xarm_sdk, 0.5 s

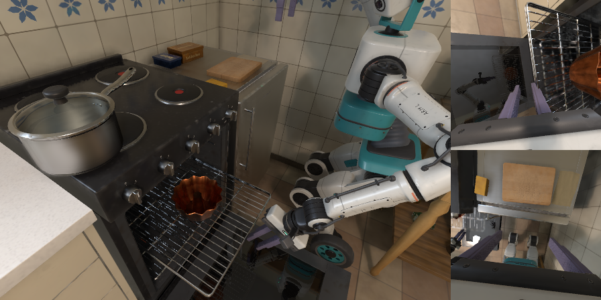R 440 11 1105, 0 0 -100, 0 -100 0, 128. L 206 616 555, 50 10 -86, 86 0 50, 31. Camera 102 1008 1246, 40 -67 -63, -85 -53 3
right.set_servo_cartesian([440.4, 11.5, 1105.5, -179.9, -0.1, 0.0])
right.set_gripper_position(850)
left.set_servo_cartesian([206.2, 616.5, 554.7, 149.7, -4.9, 92.8])
left.set_gripper_position(203)

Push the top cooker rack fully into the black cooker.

right.set_servo_cartesian([440.4, 11.5, 1105.4, -180.0, 0.0, 0.0])
left.set_servo_cartesian([292.1, 616.4, 552.2, 144.1, -4.7, 93.3])
